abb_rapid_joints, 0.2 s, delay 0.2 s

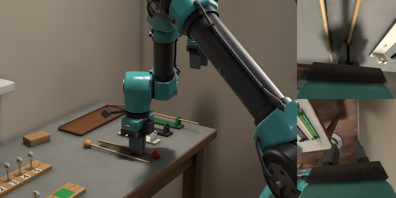R joints 21 27 99 -24 50 -2, 546 -542 173, -1 1 -100, -7 -100 -1, 44. L joints -35 60 103 -32 33 59, 552 -116 16, 0 0 -100, -9 -100 0, 5. Camera -96 1032 622, 45 -83 -33, -88 -47 1
T_ROB_R: MoveAbsJ [20.7,26.8,98.9,-24.1,50.4,-1.6], vmax, fine, tool0;
T_ROB_R: g_MoveTo 44.5;
T_ROB_L: MoveAbsJ [-34.9,60.2,103.2,-31.7,32.7,59.2], vmax, fine, tool0;
T_ROB_L: g_MoveTo 4.7;

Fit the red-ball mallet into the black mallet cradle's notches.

T_ROB_L: MoveAbsJ [-35.8,57.8,102.6,-29.0,35.3,57.1], vmax, fine, tool0;
T_ROB_L: g_MoveTo 0.4;
